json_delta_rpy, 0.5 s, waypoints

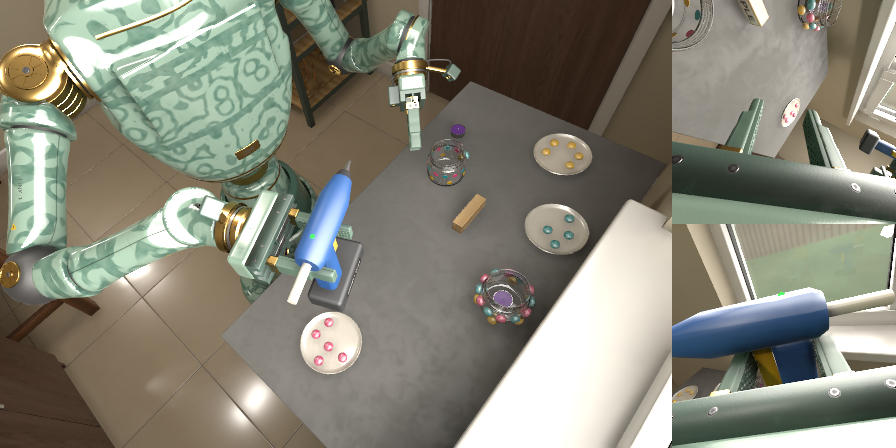R 602 -37 1162, 82 58 0, 58 -82 1, 51. L 408 260 971, 65 -48 -59, 47 -36 81, 44. Base. Camera 845 -118 1625, -50 19 -84, 57 80 -16

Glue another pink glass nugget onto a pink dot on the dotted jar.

{"right": {"position": {"x": 13.0, "y": -69.1, "z": 42.5}, "rotation": {"roll": 0.2, "pitch": 0.0, "yaw": -2.6}, "grip": 0.45}, "left": {"position": {"x": 52.0, "y": -138.0, "z": -5.2}, "rotation": {"roll": 24.5, "pitch": -6.9, "yaw": -27.4}}, "base": {"forward": 0.1, "left": -0.1, "turn_left": 0.0}}
